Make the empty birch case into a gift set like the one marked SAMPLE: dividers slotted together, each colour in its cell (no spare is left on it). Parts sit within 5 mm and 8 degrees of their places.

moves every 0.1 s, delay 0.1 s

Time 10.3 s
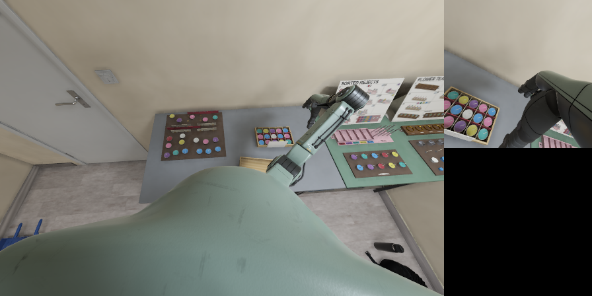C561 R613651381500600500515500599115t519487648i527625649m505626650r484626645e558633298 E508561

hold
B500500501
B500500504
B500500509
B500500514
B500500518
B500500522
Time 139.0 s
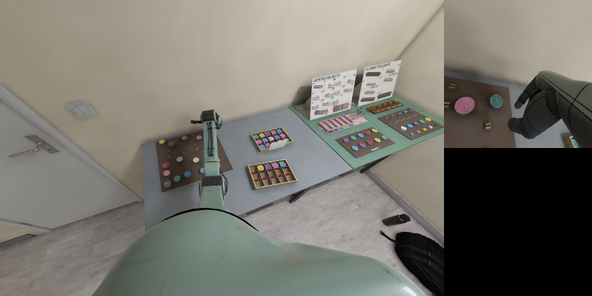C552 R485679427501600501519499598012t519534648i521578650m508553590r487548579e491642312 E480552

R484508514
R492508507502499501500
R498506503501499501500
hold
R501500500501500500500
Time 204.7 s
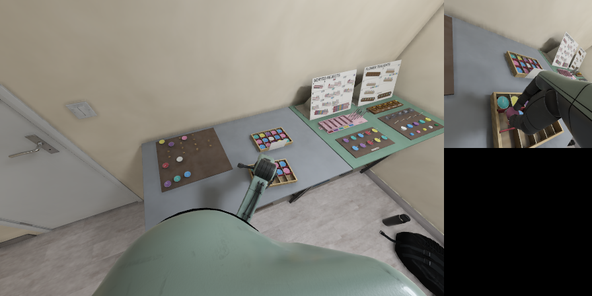C552 R551680351501600502545498589004t519540649i521573651m508554576r487552568e504667257 E480552

R499512499
R500514500
R500514500
R500510500t501511497i502488496
R500506500t501508498i501491497m500500502r500499502
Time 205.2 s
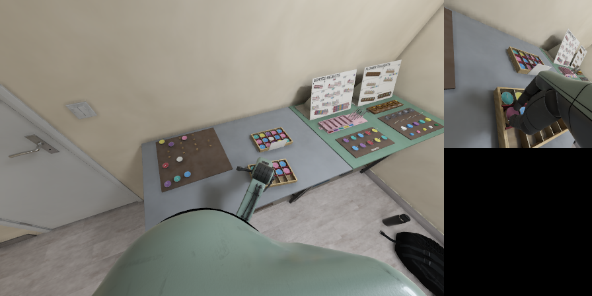C552 R551687351501600501546498589004t519540649i521573651m508554576r487552568e502668254 E480552

Rt500501499i500498499m500499505r500497508
Rt501498499i500502499m500497510r500499508
Rt500497500i499503500m500499511r500497509
Rt500497500i500503500r500499506
Rt500497500i500503500
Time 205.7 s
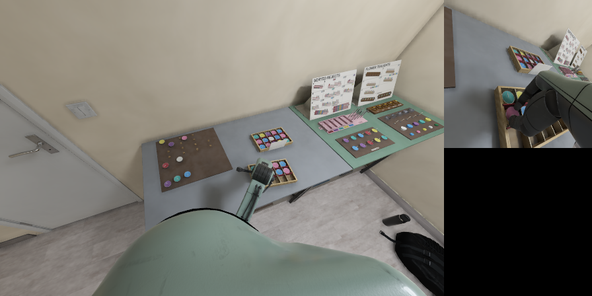C552 R551688351501600502546498589004t520539648i521573650m508552587r487549577e502668253 E480552

Rt500496500i500504500m500500502
R500501500
Rt499496501i499504501m500500501
R500500500
R500498500t499495502
R499494500i499504501
R497488500500499500500
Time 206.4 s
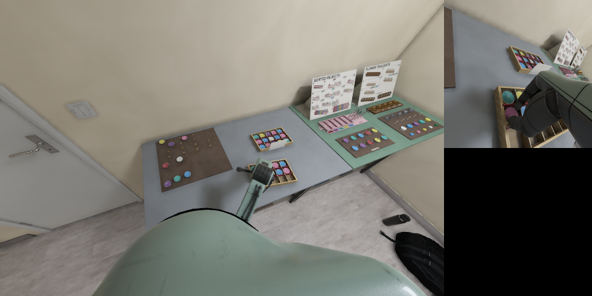C552 R551687351501600502546498589007t520538648i521575650m508552590r487549580e502668253 E480552

R493483500500498500500t499495500i500503500
R480483499500496500500t500499500i500501500
R466486499500495500500t500501499
R455490498500494500500i500499500
R449494498499493501500
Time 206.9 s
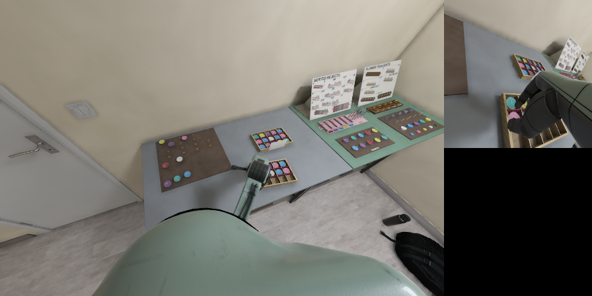C552 R539679350502600502540497592013t519534649i521578650m508553590r487549580e500668252 E480552

R447497498499492501500
R447499498500492501500
R447500498500493501500
R447500498500493501500
R447501498500492501500
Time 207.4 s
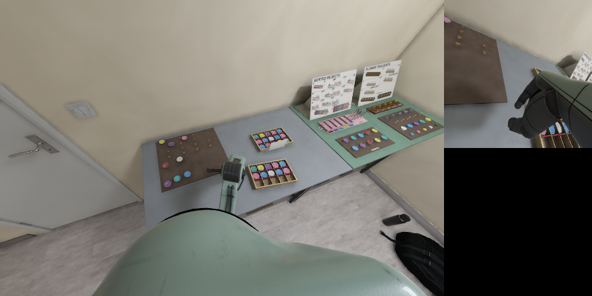C552 R513678349502600502528498596011t519535649i521578650m508553590r487549580e497668247 E480552

R447501498500492501500
R447500498500492501500
R447500498500492501500
R447500499500493502500
R447500499499493502500
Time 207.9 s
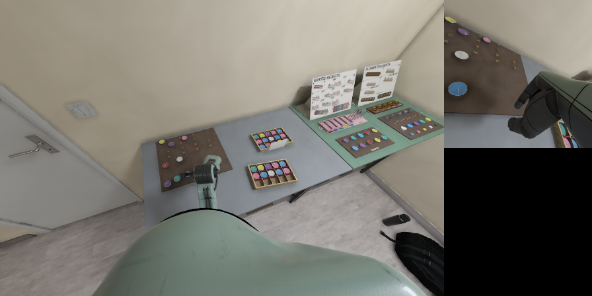C552 R483678348502600502514498599011t519535649i521578650m508553590r487549580e496668246 E480552

R447501498499492501500
R447502498500492501500
R448503499500493501500
R450504499500493501500
R457506499500493501500
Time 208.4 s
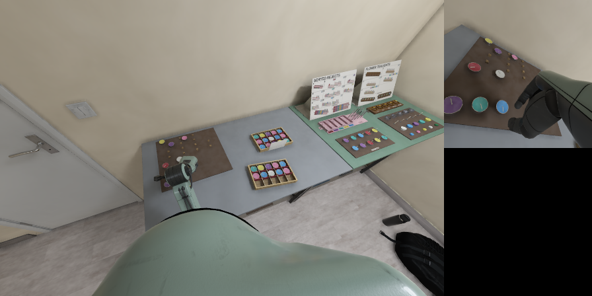C552 R454678347501600502501498600011t519535649i521578650m508553590r487549580e493668252 E480552

R467508499500495501500
R479509500500497501500
R489508500500497501500
R496505499
R499502500500500501500
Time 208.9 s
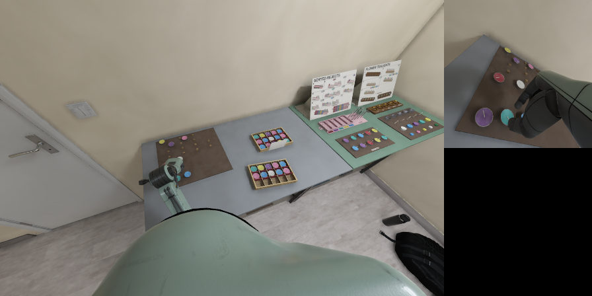C552 R438683347501600502492498600011t519535649i521578650m508553590r487549580e489667255 E480552

hold
hold
R501506500
R501512500
R500512500
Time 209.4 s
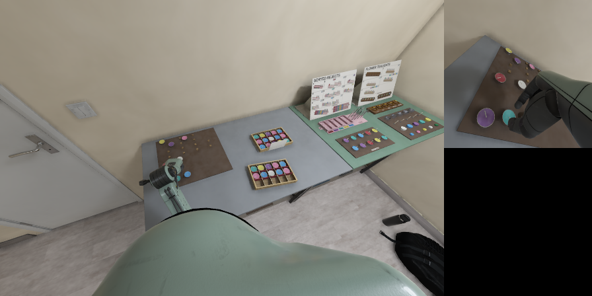C552 R438684347500600502492498600011t519535649i521578650m508553590r487549580e490668254 E480552

R500509501
R500505500
hold
hold
Rt500501500i500498500
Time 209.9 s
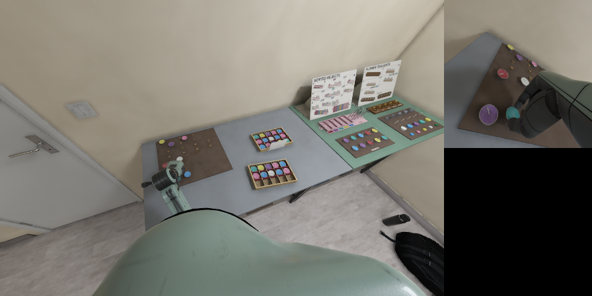C552 R438688347500600502492498600011t519535649i521578650m508553590r487549580e491668252 E480552

Rt500504500i500495500
Ri500494500
R500501500t500504500i501494500
Rt500504500i501494500
Rt500504500i500499500
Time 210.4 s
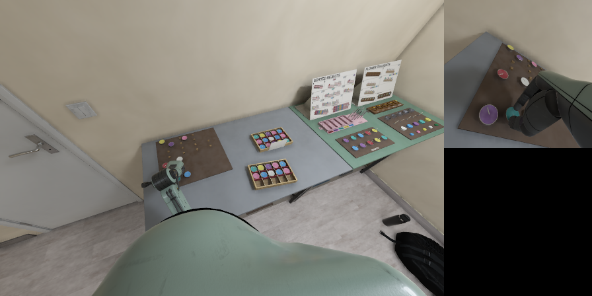C552 R438688347500600502492498600005t520539649i521572651m508553590r487549580e491668252 E480552

Rt500500499i500497499
R500501500t500504499i501493498m500500499r500500499
Rt501507498i502489497m500499496r500500496
Rt501510497i502488496
Rm500500496r500500496
Rm500500496r500500497
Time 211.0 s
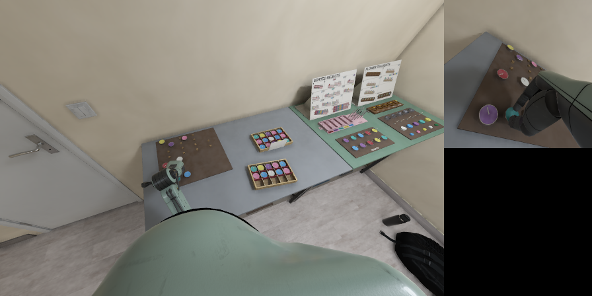C552 R438688347500600502492498600004t520538649i521571651m508552586r487549576e491668252 E480552

Rt500508498i501491497m500500496r500500497
Rt500507499i501493498m500500496r500500497
Rt500508498i501491497m500500496r500501497
Rt501509498m500500496r500501497
Rt501510497i502489497m500500496r500501497
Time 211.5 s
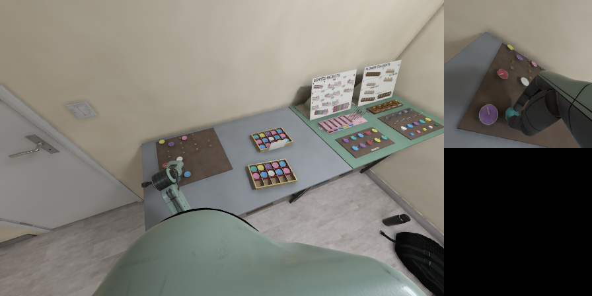C552 R438688347500600502492498600004t520538649i521571650m508552580r487549572e491668253 E480552

R500500500t501511497m500501497r500501497
R500496500i502488496
R501491500t500509498i501490497m500502498r500501498
R504484500t500506499i501493498m500501499r500501499
R509481501500501500500t500505498i501494498m500500501r500500501
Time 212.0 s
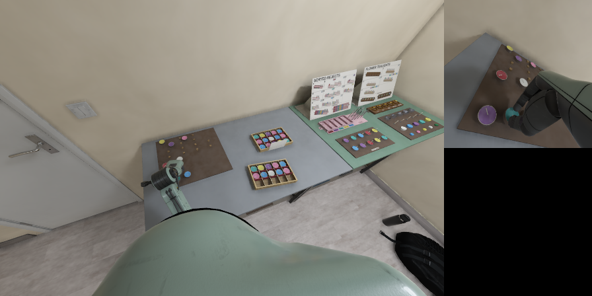C552 R439686346500600502492498600005t520538649i521570651m508554576r487551568e491668253 E480552

R521484501499503500500m500499503r500499503
R535489501499504500500m500499504
R545493501500504500500t500506499r500500502
R550495501500505500500r500500501
R552498500500505500500t500507498i501493498
